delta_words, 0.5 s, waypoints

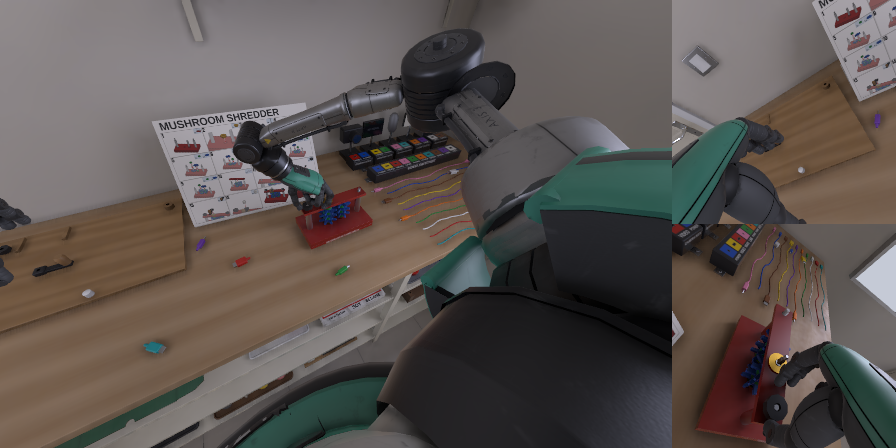R -62 408 442, -1 100 0, 97 1 24, 43, tips 15 20 124, 24 73 126, 6 84 127, -10 39 65, -21 39 57. L -435 249 182, 0 100 0, 60 0 -80, 96, tips 15 12 123, 21 -106 124, 4 -106 125, -13 -107 122, -28 -104 102. Base. Head -37 46. Camera 528, 1 74 67, 100 -2 0

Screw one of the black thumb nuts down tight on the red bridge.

R away 3 tipaway 1 ccw 59 close 9t500502500i500499500m500487499r500501501l500500502 L left 1 near 1 tipaway 0 B501501501 E500499
